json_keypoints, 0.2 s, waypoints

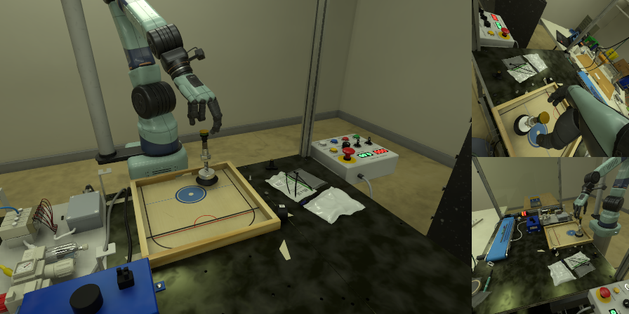R 108 -318 192, -2 2 -100, 50 -87 -3, 69, tips 15 5 124, 24 89 126, 6 89 126, -10 40 64, -21 40 59. Camera -92 -1030 470, 34 82 -46, 92 -39 -1
{"arm": {"points": [110.8, -320.4, 312.4, 85.6, -279.3, 193.9, 130.0, -356.1, 191.0], "thumb": [15.5, 5.1, 124.4], "index": [24.1, 88.7, 125.5], "middle": [6.4, 88.9, 125.6], "ring": [-9.9, 39.9, 64.1], "little": [-21.2, 39.5, 59.2]}}

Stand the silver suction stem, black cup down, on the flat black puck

{"arm": {"points": [110.5, -320.6, 383.9, 85.2, -279.1, 265.5, 129.7, -356.2, 262.4], "thumb": [15.5, 4.6, 124.4], "index": [24.1, 89.1, 125.5], "middle": [6.4, 89.3, 125.6], "ring": [-9.9, 40.0, 65.6], "little": [-20.8, 39.6, 59.3]}}
